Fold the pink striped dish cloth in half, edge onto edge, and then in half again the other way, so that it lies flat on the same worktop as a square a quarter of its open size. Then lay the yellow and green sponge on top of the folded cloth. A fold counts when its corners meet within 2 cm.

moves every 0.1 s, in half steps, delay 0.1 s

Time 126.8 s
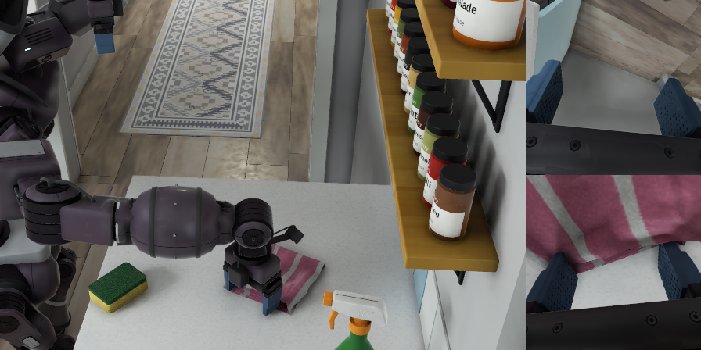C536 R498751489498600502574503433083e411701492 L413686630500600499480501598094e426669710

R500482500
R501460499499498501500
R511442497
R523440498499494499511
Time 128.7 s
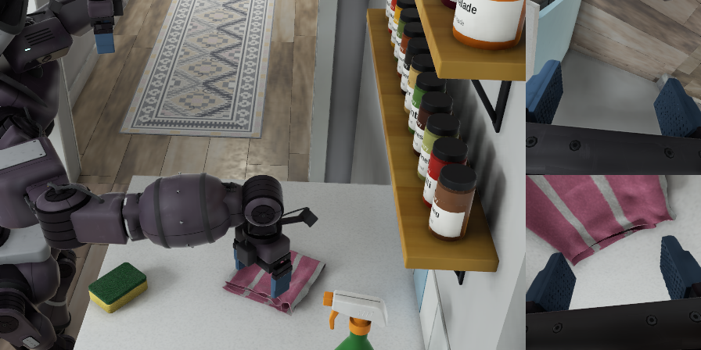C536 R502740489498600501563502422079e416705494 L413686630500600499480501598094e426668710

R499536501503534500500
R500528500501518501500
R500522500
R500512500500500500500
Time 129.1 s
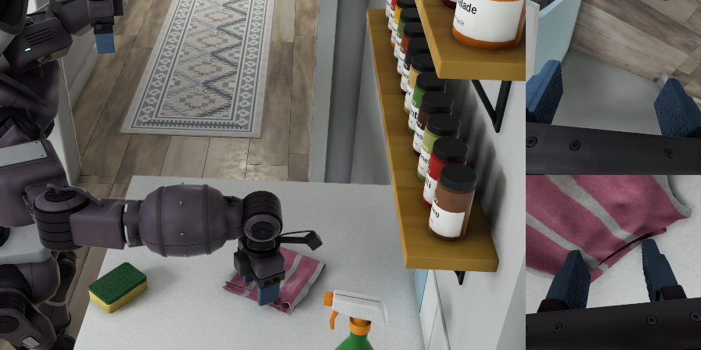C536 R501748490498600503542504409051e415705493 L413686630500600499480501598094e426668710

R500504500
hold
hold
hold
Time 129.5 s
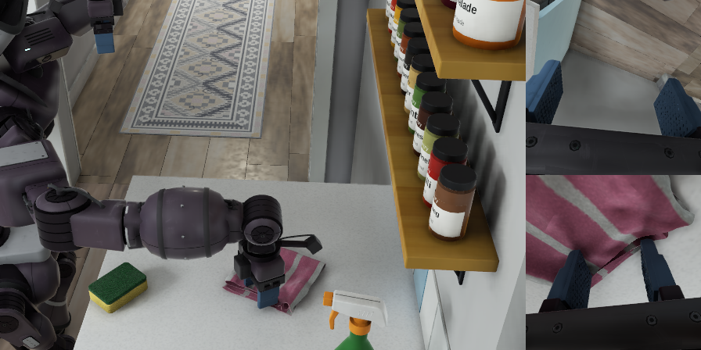C536 R501750490498600503541504409051e415705493 L413686630500600499480501598094e426668710

hold
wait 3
R500502500
R500504500
R500504500
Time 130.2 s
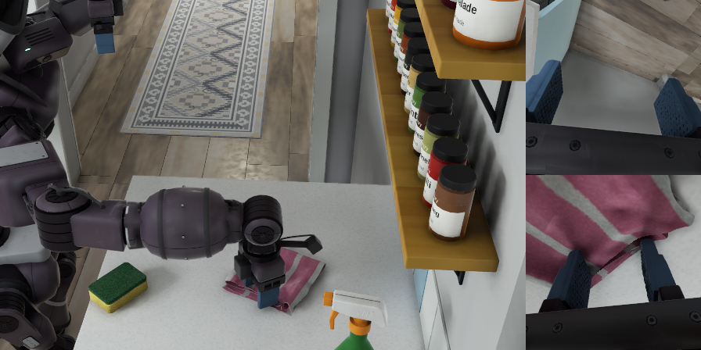C536 R501750490498600503542504409051e415706493 L413686630500600499480501598094e426668710

R500504500
R500504500
R500506500
hold
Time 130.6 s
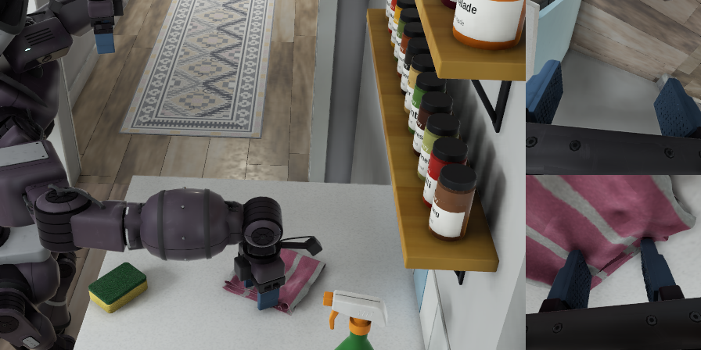C536 R501751490498600503541504409051e415706493 L413686630500600499480501598094e426668710

R501504501
hold
R500504500
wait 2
R500504503500500500505
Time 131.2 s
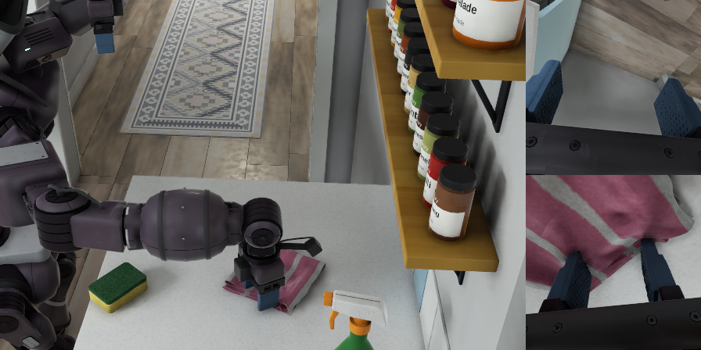C536 R501751490498600503542504409051e415706493 L413686630500600499480501598094e426668710

R497504506501500499510
R497504506
R497504506500502500516
R497504506
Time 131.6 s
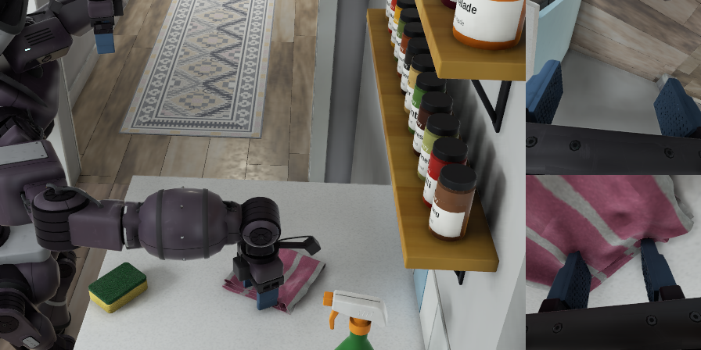C536 R501751491499600503542503409058e414705493 L413686630500600499480501598094e426669710

R498504504
hold
hold
R499504501
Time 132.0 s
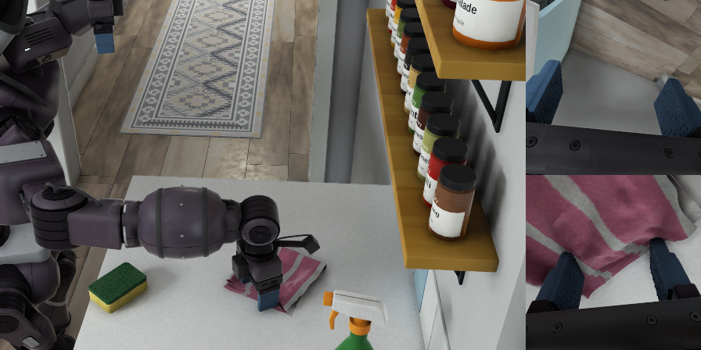C536 R501751491499600503541503409067e414704493 L413686630500600499480501598094e426669710

hold
hold
hold
R500494500
R500482500
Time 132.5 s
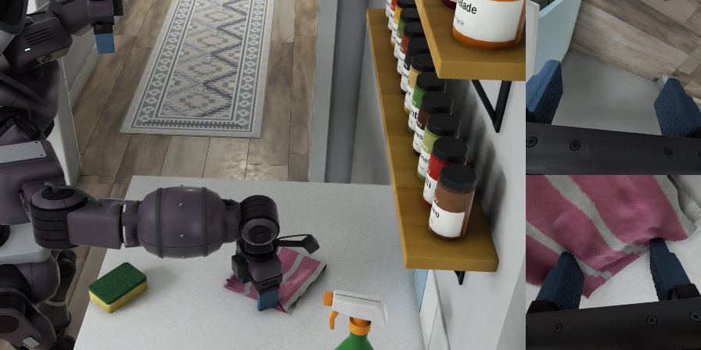C536 R501751492499600503541503409067e414704492 L413686630500600499480501598094e426669710

R500470497500494500500
R500462494499488499500
R500462489497472500500
R500464483497458500513
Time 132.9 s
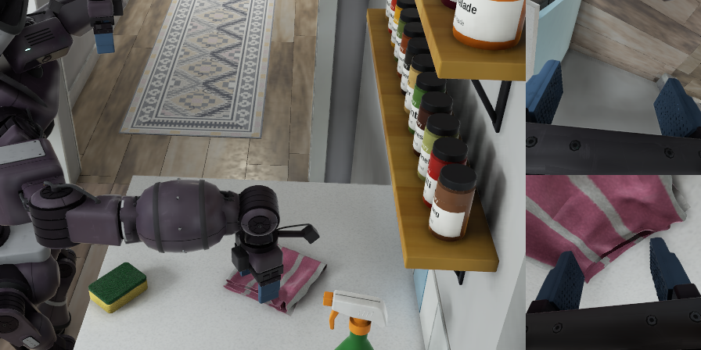C536 R501745491499600502547502412067e414703493 L413686630500600499480501598094e426668710

R501472477497450500500
R501478477497450500526
R500486483497456500500
R500492489499462499500
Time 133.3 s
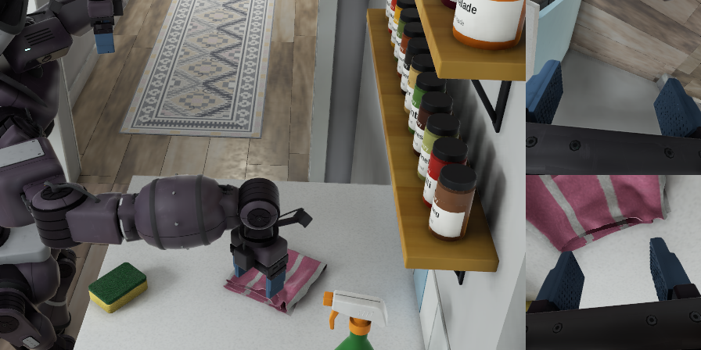C536 R501739486499600501575501434073e415703493 L413686630500600499480501598094e426668710

R502496493499478499500
hold
hold
R500502500500500500500
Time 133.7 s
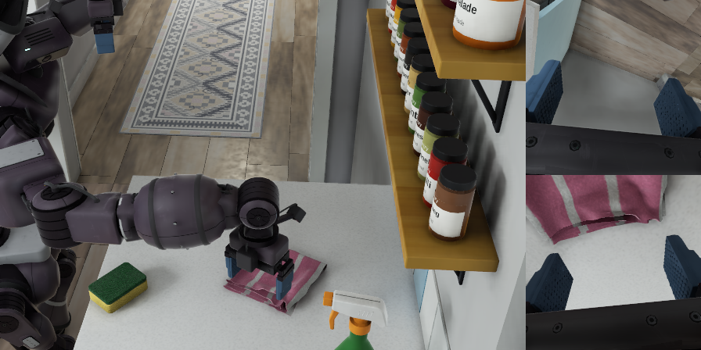C536 R501738485500600500583500445093e415703493 L413686630500600499480501598094e426668710

hold
hold
R497508497499500501483
R493518493
R494530494499500501500
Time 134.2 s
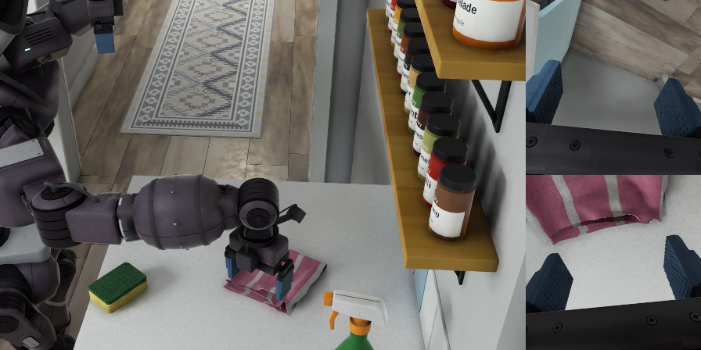C536 R501739485500600499583500445093e415703493 L413686630500600499480501598094e426668710

R496536496497500503500
R499538499497498503500
R499534499
R496524501
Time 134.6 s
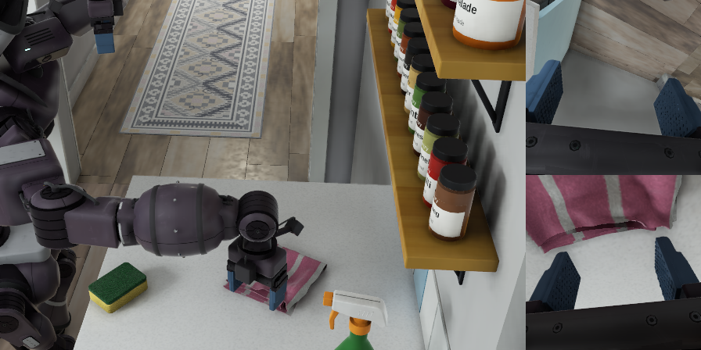C536 R500746484498600498584500445076e414704493 L413686630500600499480501598094e426669710

R496516501
R499508501
hold
hold
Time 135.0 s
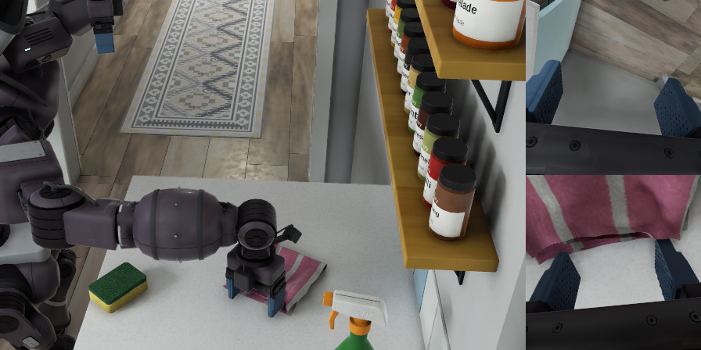C536 R499750484498600498584500445076e413703492 L413686630500600499480501598094e426668710

hold
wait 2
R500502500
R500504500
R500504500
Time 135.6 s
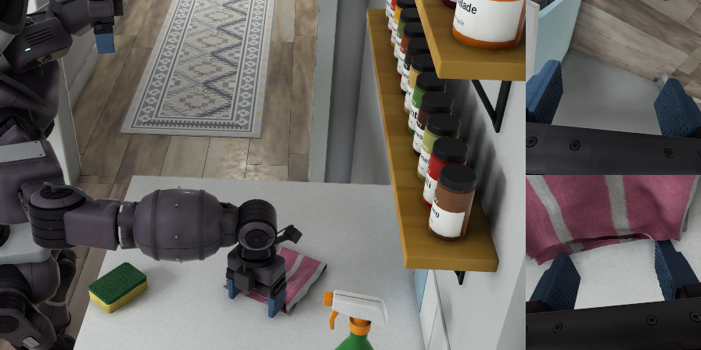C536 R499750484498600498584500445076e413704492 L413686630500600499480501598094e426668710

R500506500
R500506500
R500506500
R500504500
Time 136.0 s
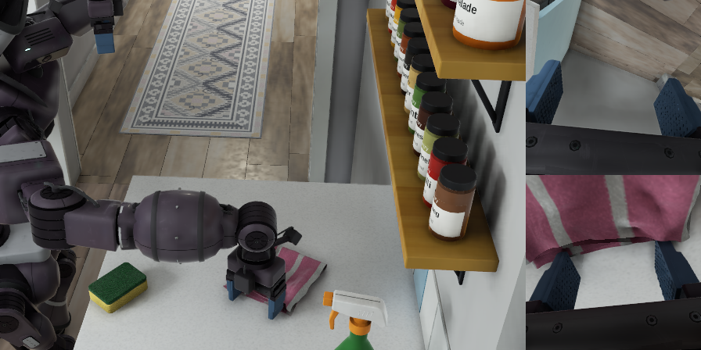C536 R499751484498600498584500445076e413704492 L413686630500600499480501598094e426669710

R500504500
R500504500
hold
hold
R500504500
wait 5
R501504499499500501503
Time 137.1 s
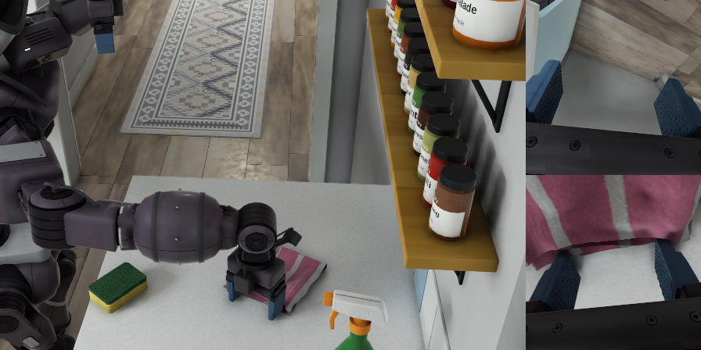C536 R499752484498600498584500445076e413704492 L413686630500600499480501598094e426669710

R503504497499500501507
hold
R503504497499500501510
R503504497
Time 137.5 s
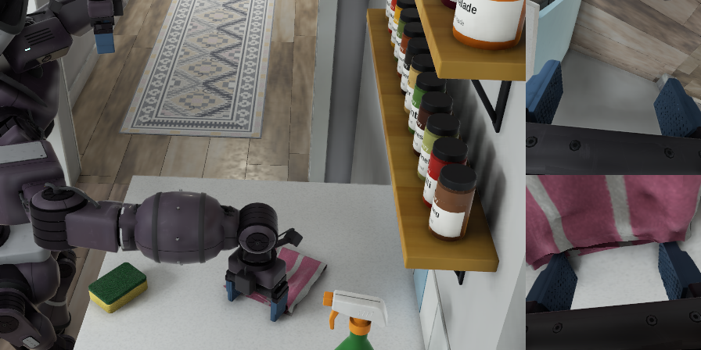C536 R499752484498600497584501445086e414704492 L413686630500600499480501598094e426669710

R504504499
R503506497
hold
R501504499
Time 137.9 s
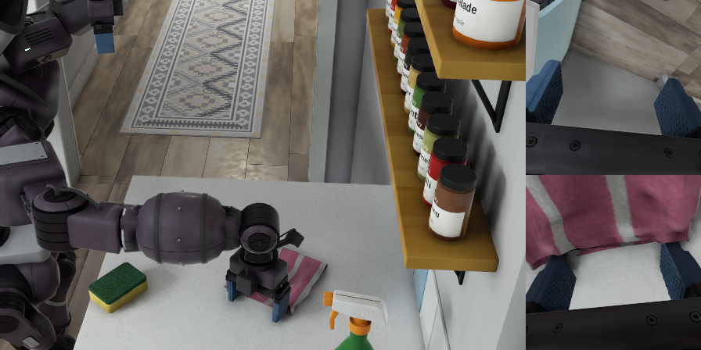C536 R500752483497600497584501445086e414705493 L413686630500600499480501598094e426669710

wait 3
R500500497
R500492497
R499474496
R497458497
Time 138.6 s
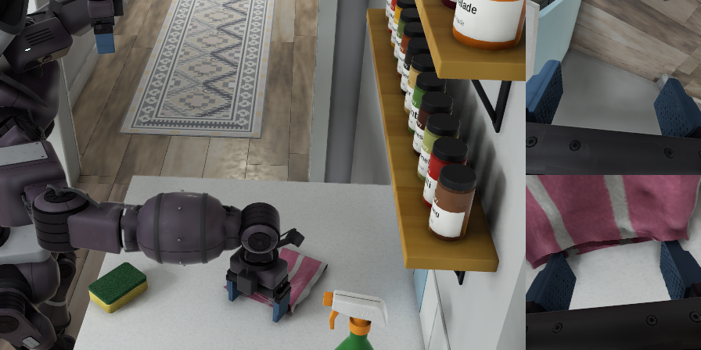C536 R500750483497600497584501445086e414705493 L413686630500600499480501598094e426669710

R501450504502502496500
R508454512503502497507
R510462513503502497500
R507474510503502497500
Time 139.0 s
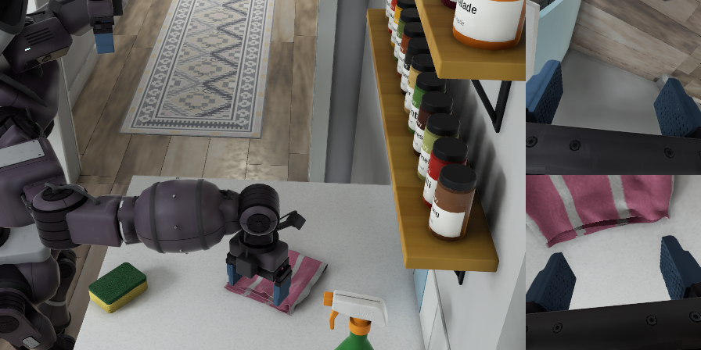C536 R501740484499600498583500445086e415704493 L413686630500600499480501598094e426668710

R503486503503500497500
hold
hold
hold
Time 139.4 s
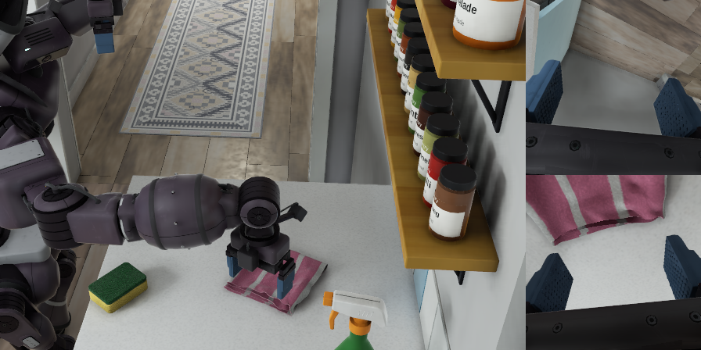C536 R502738485500600500583500444093e416704493 L413686630500600499480501598094e426668710

hold
hold
R479500507497502503500
R453500512496504504500
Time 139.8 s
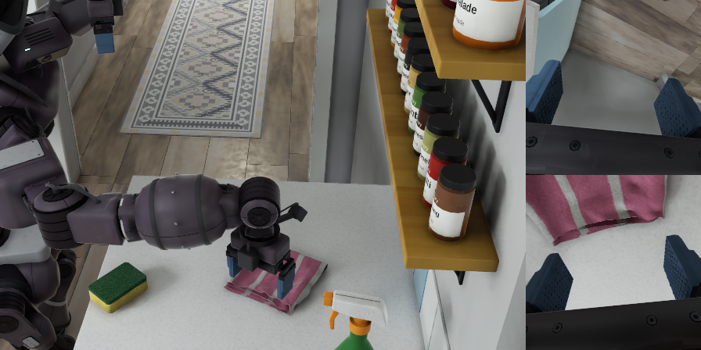C536 R501738485500600500583500444093e416704493 L413686630500600499480501598094e426668710

R423498518491504505500
R405498525490506507500
R393500527490508510500e415392512
R390502527491508511500
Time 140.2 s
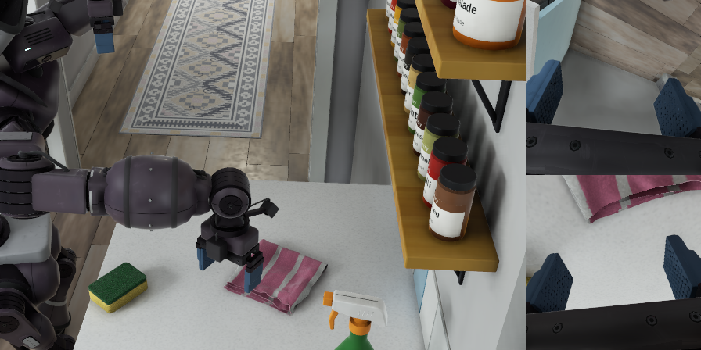C536 R484737489496600493581499441093e401687492 L413686630500600499480501598094e426668710

R389502526491508511500
R386500526490508510500
R388498527490506510500e422438528
R392498526490506510500e420466515
